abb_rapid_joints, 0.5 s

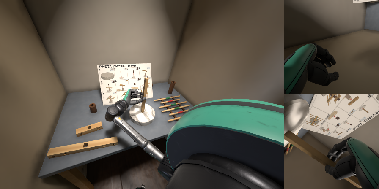R joints 12 11 -11 111 -77 -93 -24, 418 -415 171, -41 -91 0, 91 -41 -6, 13, tips 15 32 124, 24 61 125, 6 60 125, -10 43 56, -22 42 50. L joints 136 -5 -50 48 47 -108 -29, 521 17 673, 49 59 -64, -68 72 15, 20, tips 15 -30 125, 21 -64 125, 4 -64 125, -12 -65 122, -28 -67 109. Torso joints 227. Base. Head -45 31. Camera 127 -64 532, 52 -61 -60, -70 -70 10
T_ROB_R: MoveAbsJ [11.6,10.5,-10.7,110.7,-77.2,-92.6,-24.5], vmax, fine, tool0;
T_ROB_R: g_MoveTo 12.7;
T_ROB_R: Set_thumb [15.4,32.5,124.5];
T_ROB_R: Set_index [23.7,60.6,125.3];
T_ROB_R: Set_middle [6.1,59.9,125.3];
T_ROB_R: Set_ring [-10.3,42.9,55.6];
T_ROB_R: Set_little [-22.0,41.8,50.4];
T_ROB_L: MoveAbsJ [135.8,-5.0,-50.2,47.6,47.5,-108.4,-28.6], vmax, fine, tool0;
T_ROB_L: g_MoveTo 19.5;
T_ROB_L: Set_thumb [14.6,-29.6,124.6];
T_ROB_L: Set_index [21.0,-64.1,125.4];
T_ROB_L: Set_middle [4.1,-64.1,125.3];
T_ROB_L: Set_ring [-12.4,-64.8,121.7];
T_ROB_L: Set_little [-27.6,-67.1,109.4];
Set_torso [227.0];
Set_base [0.0,0.0,0.0];
Set_head [-45.4,31.2];

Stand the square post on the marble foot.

T_ROB_R: MoveAbsJ [11.2,10.5,-10.9,110.1,-77.4,-92.5,-23.4], vmax, fine, tool0;
T_ROB_R: g_MoveTo 0.3;
T_ROB_R: Set_thumb [18.6,53.3,117.5];
T_ROB_R: Set_index [22.0,50.6,121.9];
T_ROB_R: Set_middle [5.7,50.9,121.0];
T_ROB_R: Set_ring [-10.1,42.3,55.8];
T_ROB_R: Set_little [-21.4,41.4,50.6];
T_ROB_L: MoveAbsJ [135.7,-4.9,-50.2,47.6,47.5,-108.4,-28.6], vmax, fine, tool0;
T_ROB_L: g_MoveTo 19.8;
T_ROB_L: Set_thumb [14.7,-28.8,124.9];
T_ROB_L: Set_index [20.9,-64.7,125.8];
T_ROB_L: Set_middle [4.1,-64.2,125.4];
T_ROB_L: Set_little [-27.5,-67.6,109.4];
Set_base [0.0,-0.1,0.0];
